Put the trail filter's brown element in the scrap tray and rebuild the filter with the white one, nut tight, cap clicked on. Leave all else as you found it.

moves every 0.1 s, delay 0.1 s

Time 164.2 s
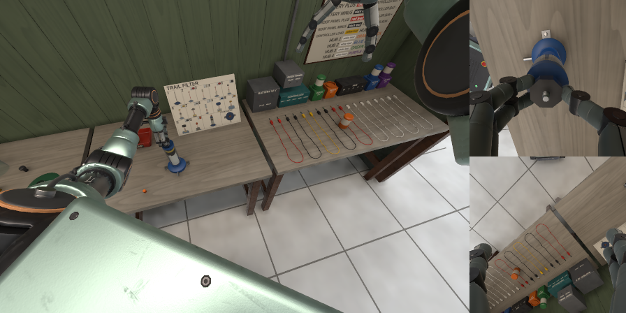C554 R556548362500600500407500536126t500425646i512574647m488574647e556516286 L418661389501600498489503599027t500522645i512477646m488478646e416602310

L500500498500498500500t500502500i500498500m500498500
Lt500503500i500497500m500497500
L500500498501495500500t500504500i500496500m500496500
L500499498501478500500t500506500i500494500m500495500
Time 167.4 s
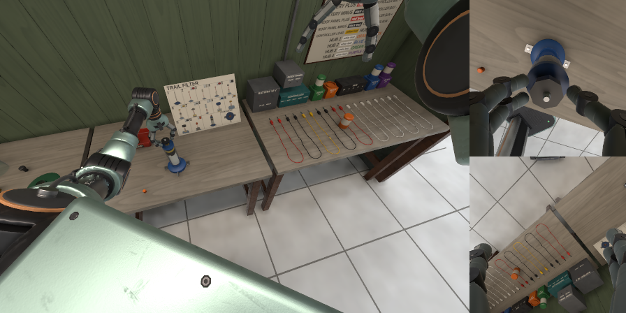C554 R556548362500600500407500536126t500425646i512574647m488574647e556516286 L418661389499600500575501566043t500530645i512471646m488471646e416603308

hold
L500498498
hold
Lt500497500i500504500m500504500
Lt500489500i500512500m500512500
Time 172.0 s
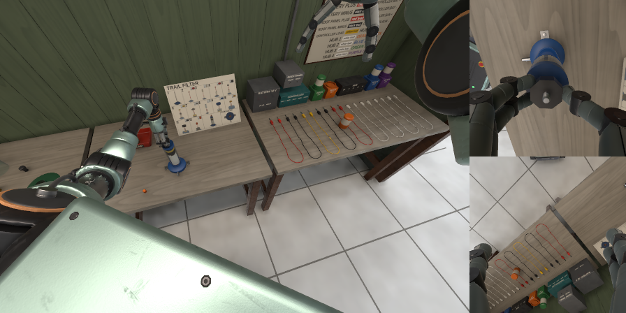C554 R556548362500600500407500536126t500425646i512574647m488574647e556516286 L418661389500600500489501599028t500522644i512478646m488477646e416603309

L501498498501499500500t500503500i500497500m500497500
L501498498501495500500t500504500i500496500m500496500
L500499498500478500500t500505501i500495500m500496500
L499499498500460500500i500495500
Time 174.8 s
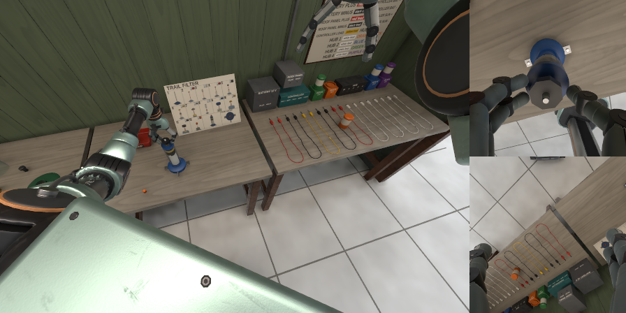C554 R556548362500600500407500536126t500425646i512574647m488574647e556516286 L418661388500600500600500501043t500530646i512470647m488471647e416603308

L500498499501446500500
L501498499501449500500
L500499499500467500500
L500498499500487500500
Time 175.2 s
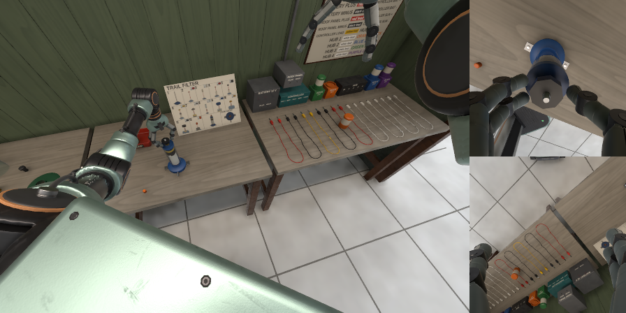C554 R556548362500600500407500536126t500425646i512574647m488574647e556516286 L418661389500600500571500570043t500530646i512470647m488471647e416603308

hold
hold
L501499498t500496500i500504500m500504500
Lt500488500i500512500m500512500
L501499498500501500500t500488500i500512500m500512500
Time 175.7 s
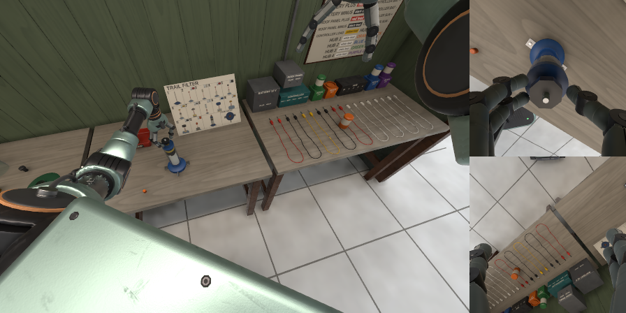C554 R556548362500600500407500536126t500425646i512574647m488574647e556516286 L418661389500600500562500578041t500530646i512471647m488471647e416603309

Lt500497499i500502499m500502499
L501498498500501500500t500492496i500505497m500507497
L501499499500504500500t500482492i500512495m500514495
L501498499500522500500t500477490i500517494m500518494
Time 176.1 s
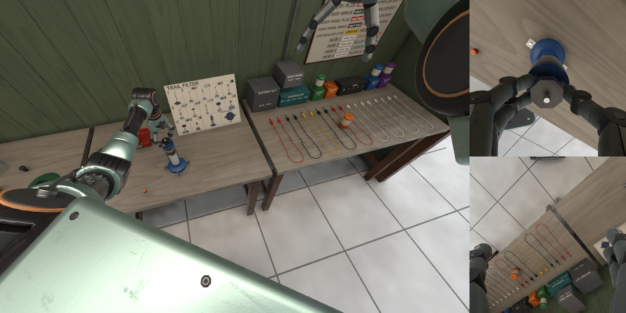C554 R556548362500600500407500536126t500425646i512574647m488574647e557516286 L418661389500600500563500577030t500524645i512477646m488476647e416603309

L501497498500541500500m500518494
L501498497501551500500t500477490i500519494m500521493
L501498497501553500500
L501497498500555500500
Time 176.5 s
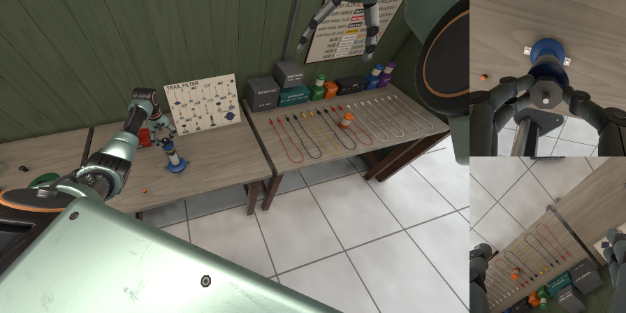C554 R556548362500600500407500536126t500425646i512574647m488574647e556516286 L418661388500600500592500539027t500522644i512478646m488477646e416603308

L501497498500554500500i500518494m500520493
L501498498500554500500
L500498498500554500500
L500497498500555500500
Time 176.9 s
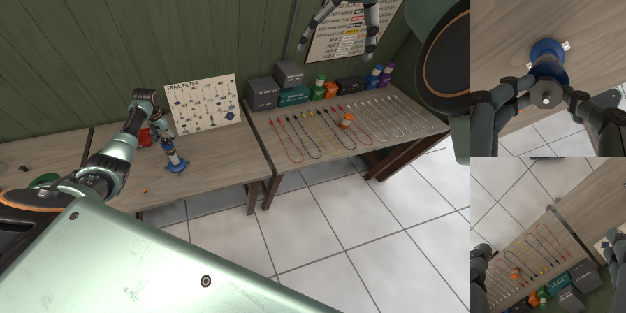C554 R556548362500600500407500536126t500425646i512574647m488574647e557516286 L418661388500600500593500463027t500522645i512478646m488477646e416604308

L500498498500554500500
L500498498500555500500
L500497498500555500500
L500498498500554500500
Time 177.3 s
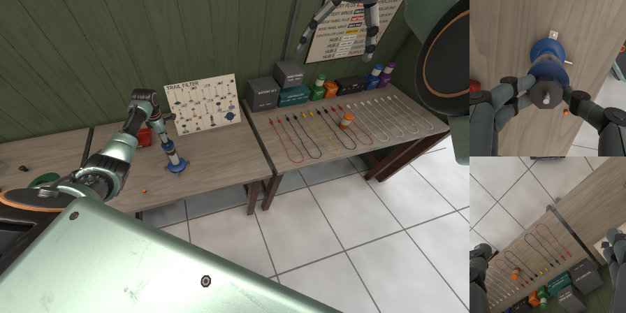C554 R556548362500600500407500536126t500425646i512574647m488574647e557516286 L418661388500600500539500408027t500522645i512478646m488477646e415604308

L500498498500554500500
L500498499499554500500
L500498499499555501500
L500498499500556501500
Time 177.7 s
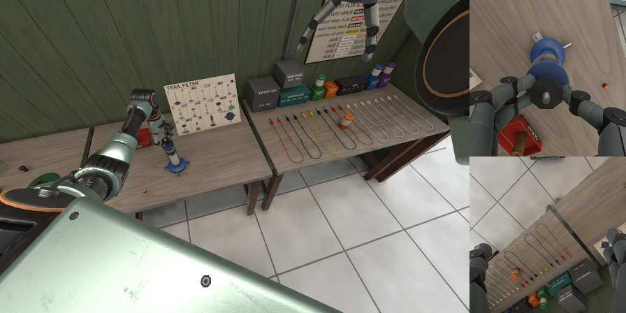C554 R556548362500600500407500536126t500425646i512574647m488574647e557516286 L418661388500600500463500407027t500522645i512478646m488477646e415603308

L500498499500554500500
L500498499500555500500
L500498499500555500500
L500498499500554501500
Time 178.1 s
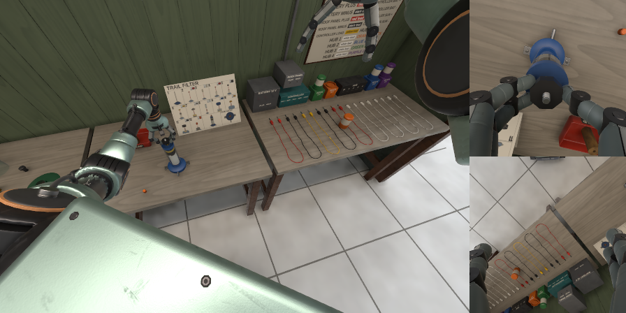C554 R556548362500600500407500536126t500425646i512574647m488574647e557516286 L418661388500600500408500461027t500522645i512478646m488477646e415603308

L501498499500554501500
L501498499500554501500
L501498500500554500500
L501498499500554500500
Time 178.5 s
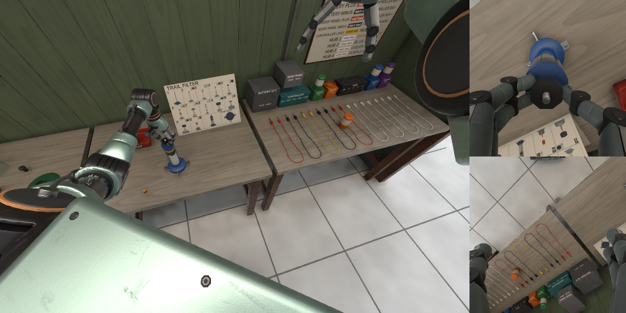C554 R556549362500600500407500536126t500425646i512574647m488574647e556516286 L418661388500600500407500538027t500522645i512478646m488477646e415603308

L501498499500555501500
L501498499500554501500
L501498499500552501500
L501498499500534500500
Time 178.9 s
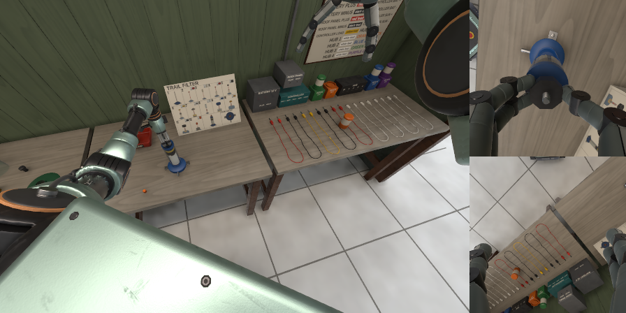C554 R556548362500600500407500536126t500425646i512574647m488574647e556516286 L418662389500600500460500592027t500522645i512478646m488477646e416603309

hold
hold
L501498498501500500500
hold
